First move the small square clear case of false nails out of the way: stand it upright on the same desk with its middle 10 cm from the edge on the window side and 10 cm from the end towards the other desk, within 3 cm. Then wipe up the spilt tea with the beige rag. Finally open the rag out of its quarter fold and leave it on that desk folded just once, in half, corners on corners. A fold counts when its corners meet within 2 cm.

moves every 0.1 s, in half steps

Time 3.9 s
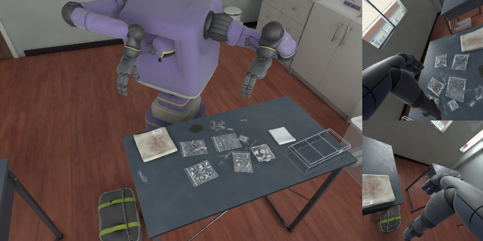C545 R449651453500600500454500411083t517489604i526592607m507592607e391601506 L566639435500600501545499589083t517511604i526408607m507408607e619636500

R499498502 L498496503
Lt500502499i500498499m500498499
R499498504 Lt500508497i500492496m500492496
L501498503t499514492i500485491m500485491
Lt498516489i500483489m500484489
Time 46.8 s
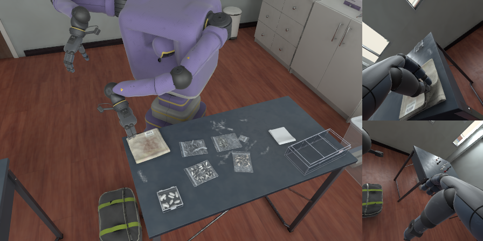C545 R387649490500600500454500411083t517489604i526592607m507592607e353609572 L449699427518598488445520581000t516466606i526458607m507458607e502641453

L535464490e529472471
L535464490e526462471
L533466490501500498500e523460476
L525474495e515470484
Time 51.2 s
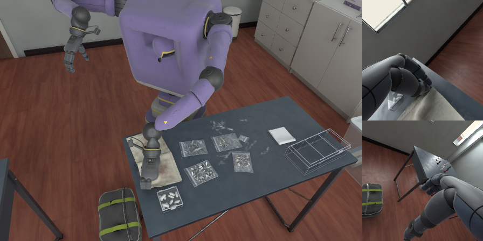C545 R388649490500600500454500411083t517489604i526592607m507592607e353609573 L470703369494599489495511599000t515466606i526458607m507458607e530633439

L506496499
L505496496
L506498494
L507498493
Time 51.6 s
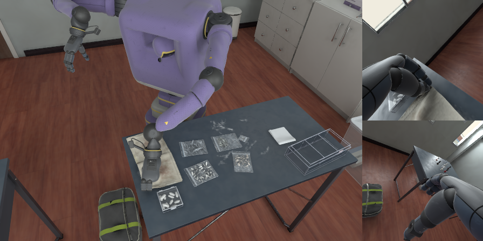C545 R388649490500600500454500411083t517489604i526592607m507592607e353609573 L471703367494599489495511599000t515466606i526458607m507458607e530633439

L508498491
L506498494
L504498498
hold
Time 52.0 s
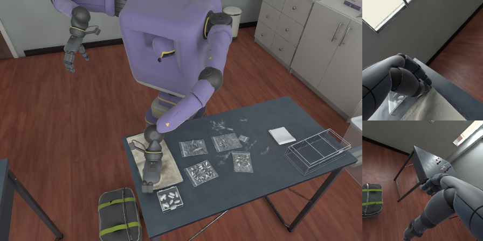C545 R388649490500600500454500411083t517489604i526592607m507592607e353609573 L472704366494599489495511599000t515466606i526458607m507458607e529633439

hold
hold
hold
L502496501
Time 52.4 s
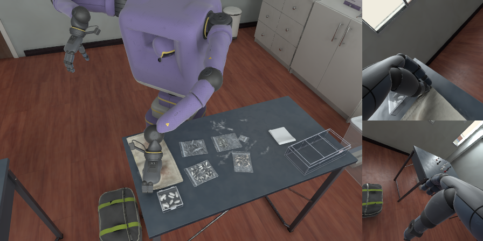C545 R388649490500600500454500411083t517489604i526592607m507592607e353609573 L472704366494599489495511599000t515466606i526458607m507458607e529634439

L503496499t505469483i500519486m500511493
L503496499t503483492i500508493m500502496
L502496497t502501499i500493499m500489501
L502494494t501512500i500485500m500488500
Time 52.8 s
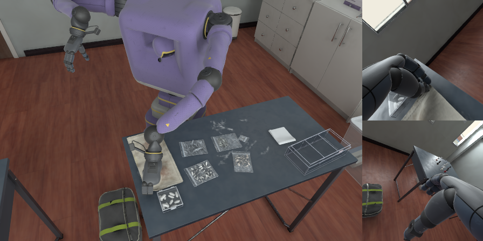C545 R388649490500600500454500411083t517489604i526592607m507592607e353609573 L472703365494599489495511599000t516465606i526456606m507456606e528634439

L503494492t501510500i500488500m500488500
L503494488t501516500i500485499m500486499
L502494487t500508500i500492500m500493500
L502494487t500509500i500491500m500491500
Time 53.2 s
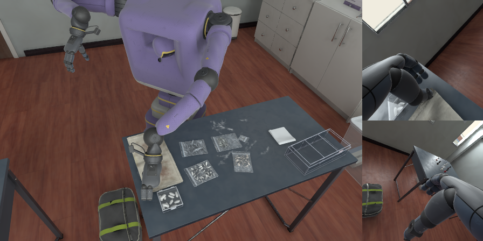C545 R388649490500600500454500411083t517489604i526592607m507592607e353609573 L472703361493599489495511599025t517480606i526439606m507439606e525635440

L504496491t500507500i500494500m500494500
L504498493
L502502497t500503500
L502504501
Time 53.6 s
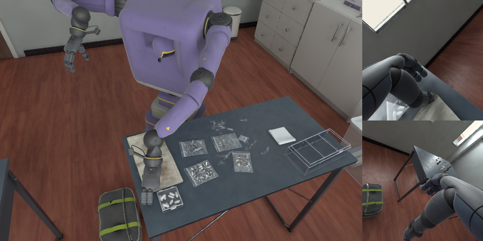C545 R388649490500600500454500411083t517489604i526592607m507592607e353609573 L472703359494599489495510599036t517485606i526434606m507434606e522636441

L502498508
L503490514
L504478527e533472483
L503466543
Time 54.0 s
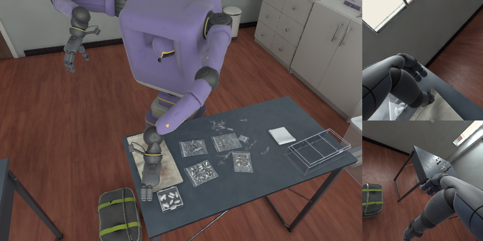C545 R388649490500600500454500411083t517489604i526592607m507592607e353609573 L472701363494599489495511599036t517486606i526434606m507434606e526633440

L503456554
L502450563503502499500
L501446572504504498500t500502500i500498500m500498500
L500444581507506497500e540454493
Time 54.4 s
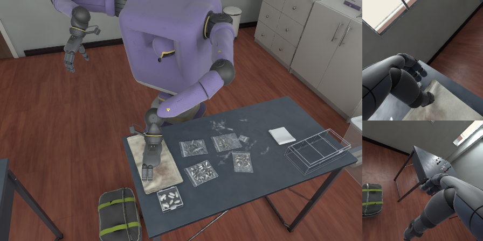C545 R388649490500600500454500411083t517489604i526592607m507592607e353609573 L472690377494599490497509600038t517486606i526433606m507433606e538624436

L498442587508508495500t500505500i500495500m500495500e534452496
L498440592509508494500e532456499
L498442592510508495500t500505500i500495500m500495500e522464500
L500444588510508495500e518462502
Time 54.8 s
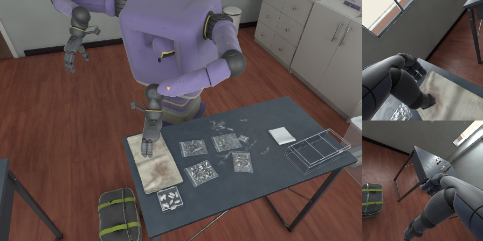C545 R388649490500600500454500411083t517489604i526592607m507592607e353609573 L472678396497600497503503600047t517491606i526428606m507428606e546614435

L500450577508508495500t500503500i500497500m500497500
L500464555505506496500
L500480533504504498500
L500490514
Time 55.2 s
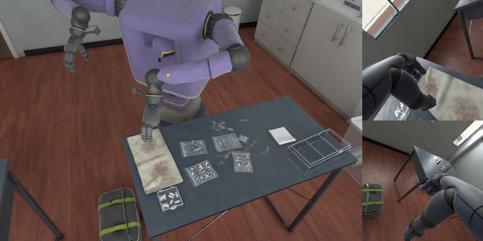C545 R388649490500600500454500411083t517489604i526592607m507592607e353609573 L472672406500600500507500600051t516493606i526426606m507426606e548609436

hold
hold
hold
hold
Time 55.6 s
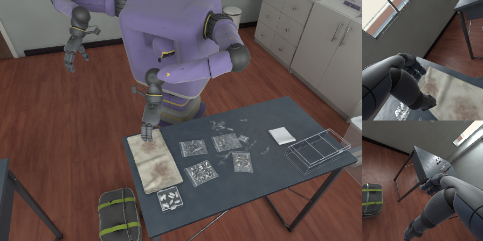C545 R388649490500600500454500411083t517489604i526592607m507592607e353609573 L472672406500600500507500600051t516493606i526426606m507426606e548609436

hold
L499498502
hold
hold
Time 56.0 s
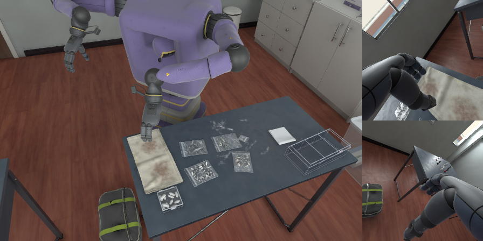C545 R388649490500600500454500411083t517489604i526592607m507592607e353609573 L471672406500600500507500600051t516493606i526426606m507426606e548609436

L502498501
hold
hold
hold
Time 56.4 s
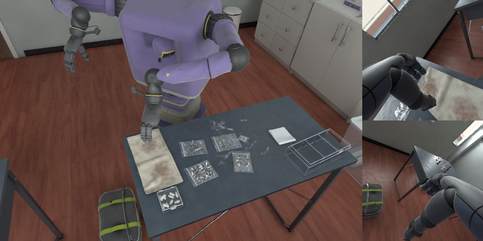C545 R388649490500600500454500411083t517489604i526592607m507592607e353609573 L471672406500600500507500600051t516493606i526426606m507426606e548609436

hold
hold
hold
hold
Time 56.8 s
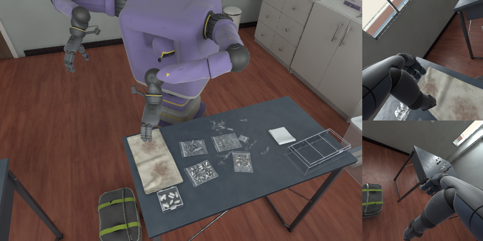C545 R388649490500600500454500411083t517489604i526592607m507592607e353609573 L471672406500600500507500600051t516493606i526426606m507426606e548609436

hold
hold
hold
hold
